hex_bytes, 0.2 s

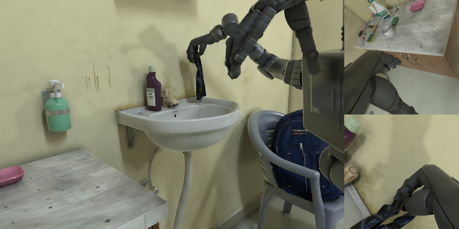R 100 23 1177, -25 90 35, -88 -36 30, 0, tips 6 54 118, 21 45 122, 3 63 129, -13 48 121, -27 49 109. L 150 23 378, 0 100 0, 100 0 -7, 96, tips 15 12 123, 21 -106 124, 4 -106 125, -13 -107 122, -28 -104 102. Camera 1185, -1 23 97, 100 4 0

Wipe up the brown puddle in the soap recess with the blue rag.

70284C89F7F37F1809FFF7F879B83380782E8187F982780D800800800800800800800800800800800800000800800800800800800800800800800800800800800800
